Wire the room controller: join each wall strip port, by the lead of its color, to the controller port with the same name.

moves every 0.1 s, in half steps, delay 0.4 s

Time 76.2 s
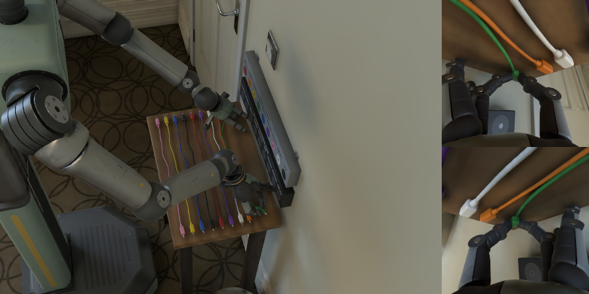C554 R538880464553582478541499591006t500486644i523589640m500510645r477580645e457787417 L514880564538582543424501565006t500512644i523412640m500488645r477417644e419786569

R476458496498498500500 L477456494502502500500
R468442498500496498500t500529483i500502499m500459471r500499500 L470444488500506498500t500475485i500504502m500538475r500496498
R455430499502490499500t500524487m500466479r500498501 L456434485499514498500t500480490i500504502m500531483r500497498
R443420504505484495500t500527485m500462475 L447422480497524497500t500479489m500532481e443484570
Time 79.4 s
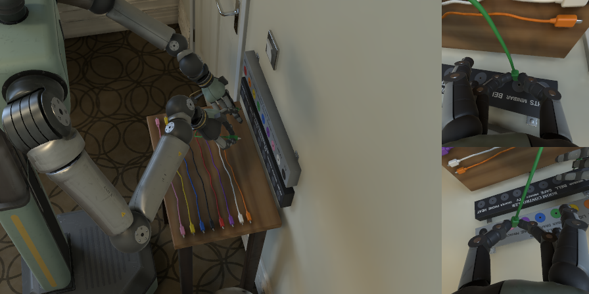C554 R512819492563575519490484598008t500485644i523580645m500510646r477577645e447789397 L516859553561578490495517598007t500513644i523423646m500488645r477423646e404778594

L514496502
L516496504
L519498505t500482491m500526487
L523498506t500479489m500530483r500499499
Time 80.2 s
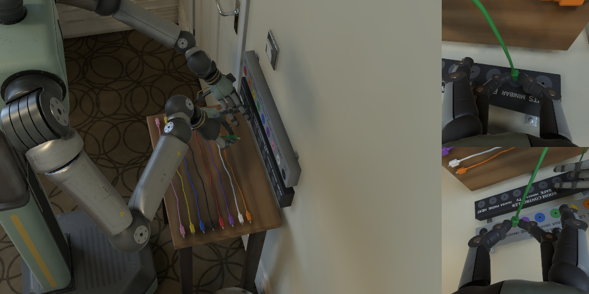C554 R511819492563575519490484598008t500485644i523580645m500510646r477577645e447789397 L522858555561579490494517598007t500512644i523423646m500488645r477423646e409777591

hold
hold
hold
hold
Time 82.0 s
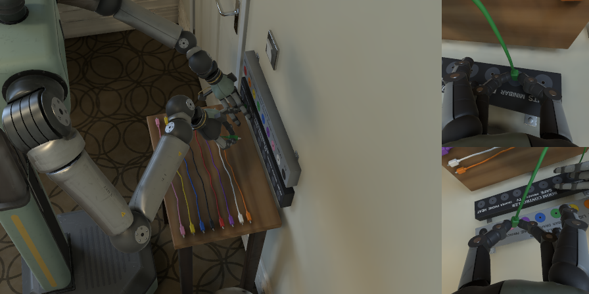C554 R512819492563575519490484598008t500485644i523580645m500510646r477577645e447789397 L523858556561578491493517598009t500513644i523423646m500486647r477422645e410777591

hold
Lt500502500m500499500
L496496499t500501500
L485484500t500502501i500488493m500499501r500488494
L475470502t500503502i500484491r500483491
L464456505t500504502i500483490m500499501r500484490
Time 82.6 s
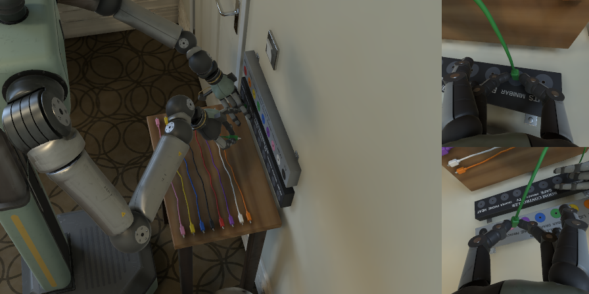C554 R512819492563575519490484598008t500485644i523580645m500510646r477577645e447789397 L523858556561578491493517598015t500515643i523423646m500483645r477422645e410777591

L455446505i500485490r500489492e469476540
L445432505i500490492r500492494
L438422509i500494495r500491492
L436420517500498500500t500501500r500494494
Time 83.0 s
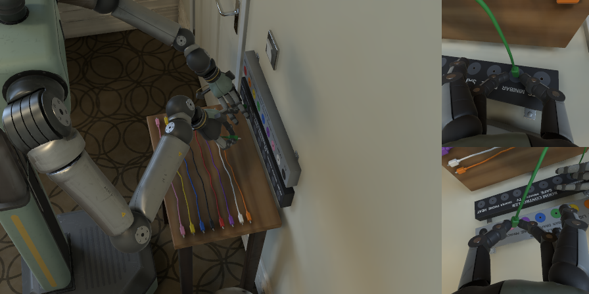C554 R512820492563575519490484598008t500485644i523580645m500510646r477577645e447789397 L520855556561578491493517598017t500517643i523414641m500482646r477412640e407777594

L438428524502494499500i500496496r500497497
L453446523503482497500
R498498500 L467464523505472497500
R501498511500496500500 L476474523505468497500i500497498m500499500
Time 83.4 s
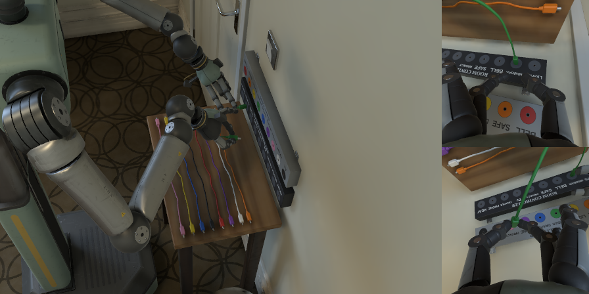C554 R512819492563575519490484598008t500485644i523580645m500510646r477577645e447789397 L509840558562578491493517598021t500520645i523401632m500481646r477401632e398770604

R505496522500490500500 L477476527507466496500
R505494536500482502500e496512538 L478478531508466494500i500497497
R506494551500476502500e495516550 L476478531506468493500i500499499
R508490564500472502500 L475480533506468493500
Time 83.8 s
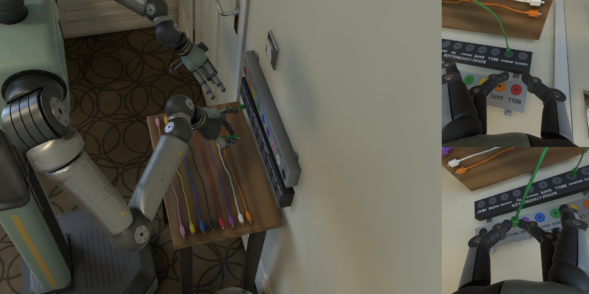C554 R511819492563575519490484598008t500485644i523580645m500510646r477577645e447790397 L498828564564577500481515597021t500520645i523400632m500481646r477398629e389764610

R509492568500470502500 L478478531506466493500
R510496565500470502500 L478480530505468495500
R514500557500472502500 L479480528505470495500
R516510550500480502500 L481484524505474495500
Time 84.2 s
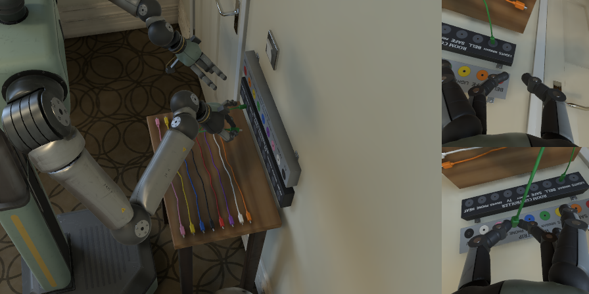C554 R513819500559576526478484596008t500485644i523580645m500510646r477577645e446792405 L494824571564574520458512590022t500520645i523398629m500480647r477398629e386764611

R518522544501490502500 L485486517505480495500
R519532538502496500500 L491490510503488497500
R521534532t500519491i500499500m500474487 L495494505500492498500
R515528520t500523488m500470483
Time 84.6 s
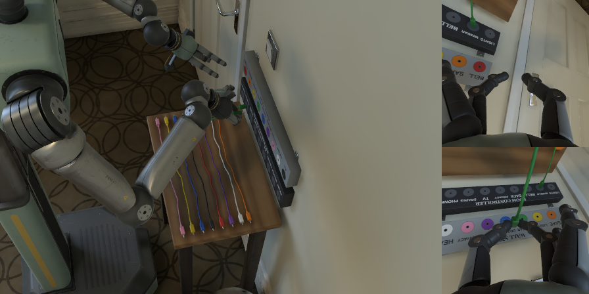C554 R516818515551577538458484589008t500485644i523580645m500510646r477577645e448793418 L489819579560570538438511578022t500520645i523398629m500480647r477398629e384766609

R510518511t500526486i500499500m500466479
R503508503500500500500t500525487i500498501m500467480 L499496498
Rt500519491i500496501m500474487r500497501
Rt500515493i500497501m500479490r500498501
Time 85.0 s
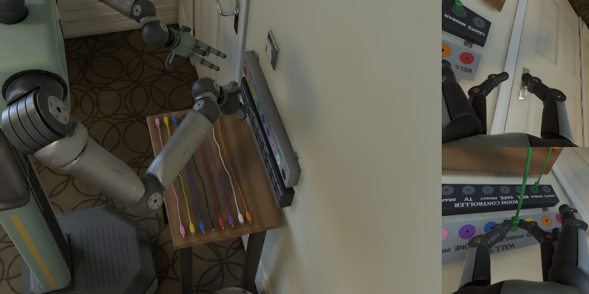C554 R520825524548578540454484587007t500485644i523579645m500510646r477577645e454790423 L487818582557568546430512571022t500520645i523398629m500480647r477398629e383768609

Ri500499500r500499500
Ri500502500r500501499
hold
L499498496
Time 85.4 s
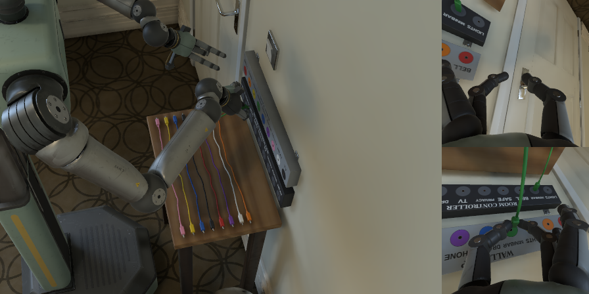C554 R522828526548578540454484587007t500486644i523577645m500511646r477577646e455789424 L487817582557568546430512570022t500520645i523398629m500480647r477398629e383768608

R497498495
hold
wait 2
R508498500500502500500
R520498503
